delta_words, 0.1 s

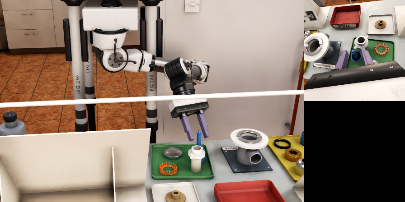R 141 570 1008, 27 69 -67, -92 0 -38, 40. Camera 663, 0 41 91, 100 0 0

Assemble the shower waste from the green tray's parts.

R right 0 close 40
